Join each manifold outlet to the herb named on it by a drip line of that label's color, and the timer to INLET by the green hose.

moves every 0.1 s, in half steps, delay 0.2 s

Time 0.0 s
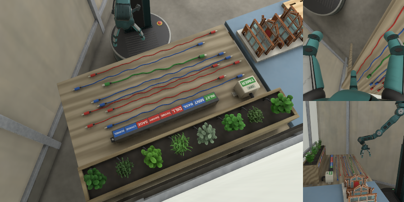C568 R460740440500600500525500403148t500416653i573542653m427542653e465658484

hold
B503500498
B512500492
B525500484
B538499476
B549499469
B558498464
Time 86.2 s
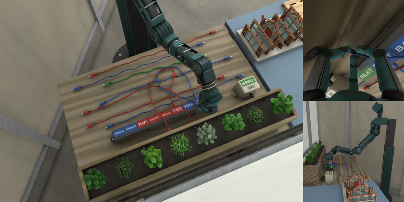C568 R560752339516596476464528589013t500483652i511507652m487507652e505712420

hold
Rt500498501i487493493
Ri487493493
Ri487494493
Rt500499500i487494492
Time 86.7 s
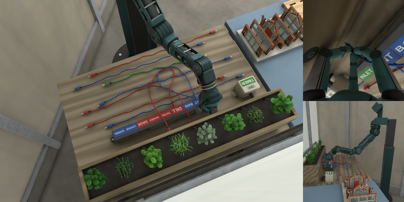C568 R560752339516596476465528589008t500483652i508505652m492505652e505712420

hold
hold
R498490503494502498500
R494480511485504496500
R492478517481504495500
R493476515479504494500
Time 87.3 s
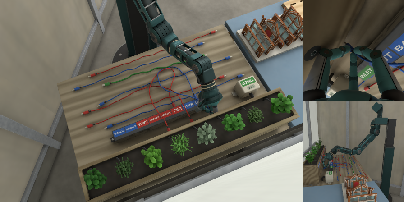C568 R560751339517595473466531589008t500482653i509505652m492505652e504713420

R493476512479504494500
R492476511481504495500
R492474511481504495500
R491472508481504495500
R492472507481504495500
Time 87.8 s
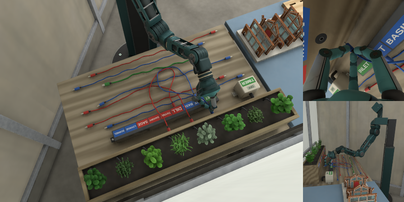C568 R558745342519589458470546584009t500481653i509505652m492505652e501722429

R492472507481504495500
R496474505479504494500
R496478502479504494500
R496480499480504497500
R496482499480506497500
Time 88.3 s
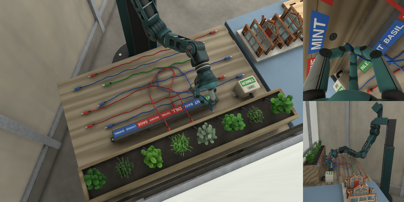C568 R556737343522578441476563574009t500481653i509505652m492505652e498726435

R498484496476506495500
R499490494478506493500
R501496496485502496500
hold
R500500500498500499500
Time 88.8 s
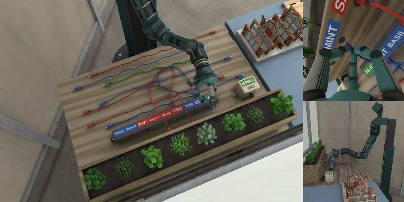C568 R556733342522564427482577562009t500481653i509505652m492504652e496729440

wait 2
R500500500
hold
R501500496508500503500
R503498490520496507500
R505496486521496509500
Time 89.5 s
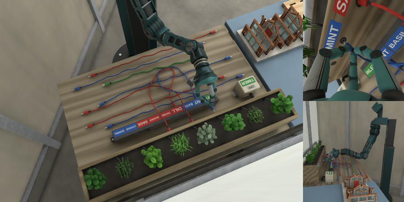C568 R556733342522563426483578561009t500481653i509505652m492504652e495730440

R505496486514496505500
R503500490
R503498490
R504498488
R505498486
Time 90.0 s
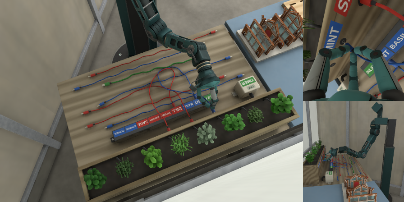C568 R557733339521572434478569569009t500481653i509505652m492504652e498726435

R504500488
hold
hold
hold
R506502482
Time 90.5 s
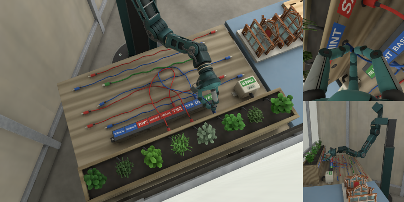C568 R558732338521572434478569569009t500481653i509505652m492504652e499725433

R510500470
R508500466
R505498471
R503496470
R504496465
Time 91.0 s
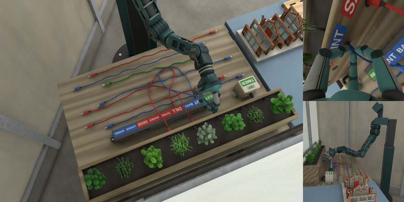C568 R559733335521573435477568569008t500481653i511506653m494503649e501723431

hold
hold
R501496478
R498496489
R498498493
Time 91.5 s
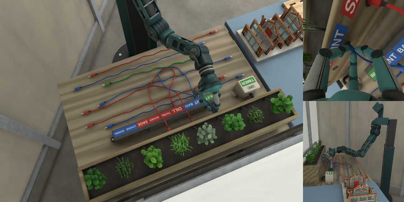C568 R559733335521573436477568570008t500481653i511506653m495503649e501722430

R495498496
hold
hold
R498498489
R499500484
R500500480
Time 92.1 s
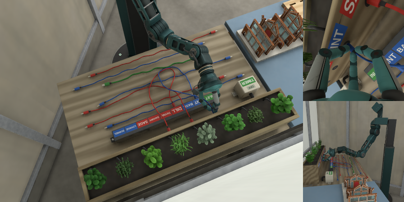C568 R559733336521573435477569569009t500481653i511506653m495503650e500724432

R501500476
R501500476
R501500476
R498500476
hold
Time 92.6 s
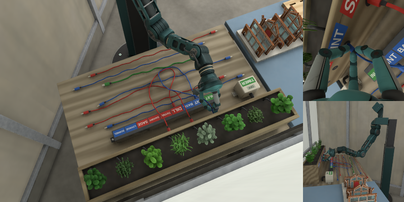C568 R559733335521573435477568569008t500481653i511506653m496503649e501723431

R499500474
R501500468
R502500461
R502500461
R502500461
hold
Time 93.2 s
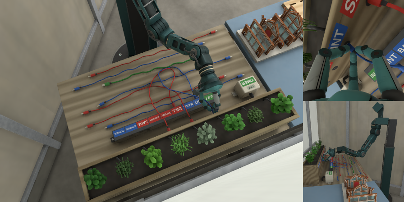C568 R559733335521573435477568569008t500481653i511507653m495503648e501722431

hold
R505498464
R508498463
hold
hold
R499498462
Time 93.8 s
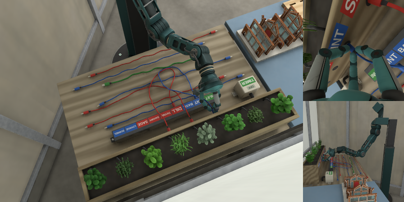C568 R559733335521573435477568570008t500481653i512507653m496502648e501722430

R494496458
R494498458
hold
R496498459
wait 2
R499494462
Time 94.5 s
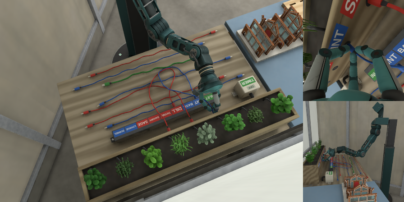C568 R559733335522573436477568570008t500481653i511507653m495503648e501722430

R502490461
hold
R502490461
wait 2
R499492469
R497494478
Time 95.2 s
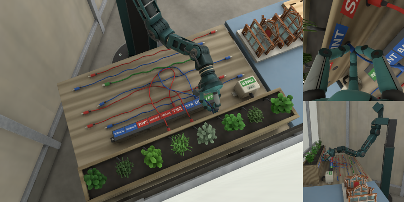C568 R559733335521574436477567570009t500481653i511507653m495503648e501722430

R498496483
R497496490
R495496494
R495496496
hold
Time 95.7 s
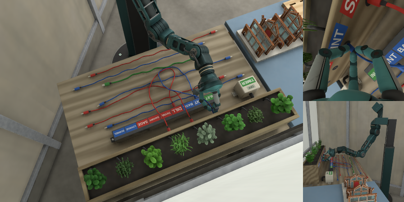C568 R559733336521573435477568569008t500480653i511507653m496503649e500723431

hold
hold
R496496489
R497498485
R497498480
R498500476
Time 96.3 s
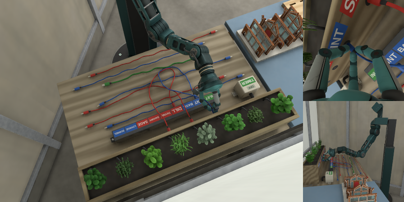C568 R559733336521573435477569569008t500480653i512507653m496502649e500723432

R497500475
R497498475
hold
hold
R500498464
R501498456
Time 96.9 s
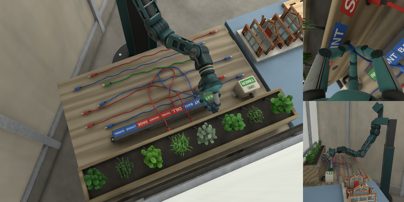C568 R559733336521573435477568569008t500481653i512507653m497502648e501723431

R501498456
hold
hold
R504496458
R506496459
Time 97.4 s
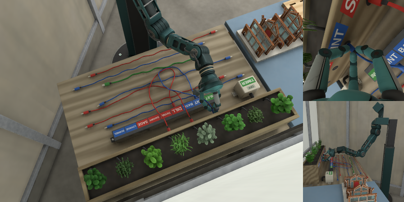C568 R560733335521573435477568570008t500481653i512507653m496502648e501722430

hold
hold
R498496456
R494496452
R494496452
hold
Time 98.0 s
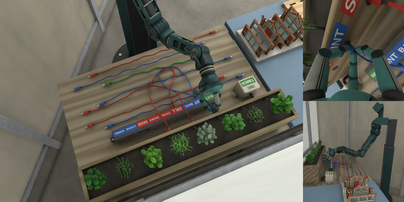C568 R560733335521574436477568570008t500481653i512507653m496502648e501722430

R495496454
hold
hold
R498492456
R501488456
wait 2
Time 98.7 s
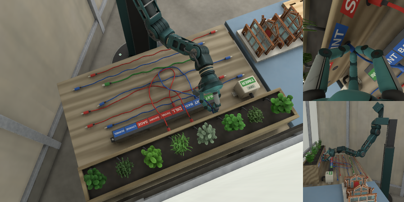C568 R559733335521574436477567570008t500481653i512507653m496502648e501722430

R498492466
R495494476
R495494484
R494494491
R493494492
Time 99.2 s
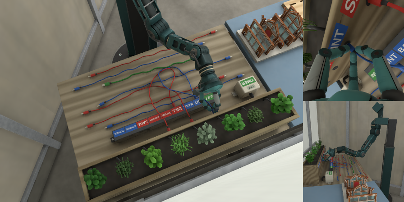C568 R559733335521573435477568570008t500481653i512507653m496502648e501722431

R494494495
hold
hold
Rt500503499i503502499m497502501
Ri504502499m485509505
